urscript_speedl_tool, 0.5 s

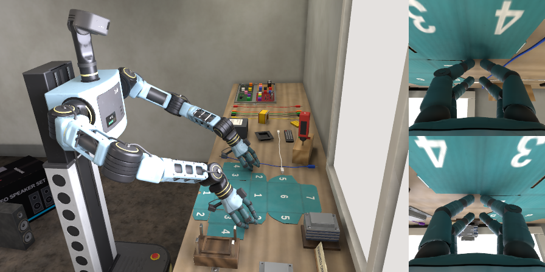R 110 750 918, 57 81 -9, 16 -1 99, 9, tips 19 -11 131, 19 13 131, -19 12 131, -19 -12 131. L 171 750 1292, 57 81 -9, 16 0 99, 8, tips 18 13 131, 19 -11 131, -19 -12 131, -19 12 131. Base. Camera 776, -3 42 91, 100 6 0

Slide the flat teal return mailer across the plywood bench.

speedl(in_tool([0.117, 0.012, -0.074, 0.01, 0.34, 0.01]), a=5) # right
rq_move(233) # right
set_thumb([0.001, -0.001, 0.002]) # right
set_index([0.000, -0.003, -0.001]) # right
set_middle([0.000, 0.000, 0.000]) # right
set_ring([0.000, 0.000, 0.000]) # right
speedl(in_tool([0.113, 0.013, -0.069, 0.01, 0.31, 0.01]), a=5) # left
rq_move(236) # left
set_thumb([0.000, 0.000, 0.000]) # left
set_index([0.000, -0.002, -0.002]) # left
set_middle([0.000, 0.000, 0.000]) # left
set_ring([0.000, 0.000, 0.000]) # left
set_base([0.000, 0.000, 0.000])
